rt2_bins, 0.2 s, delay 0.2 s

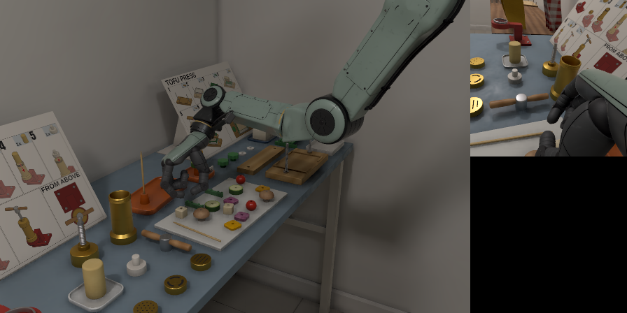R 600 38 76, -33 27 -90, 64 77 0, 5, tips 22 39 128, 24 74 131, 8 53 89, -13 48 79. Camera 38 876 577, 43 -83 -36, -89 -46 0

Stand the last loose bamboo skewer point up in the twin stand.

0 119 136 124 120 113 151 243 128 128 128 128 128 128 128 128 128 128 128 128
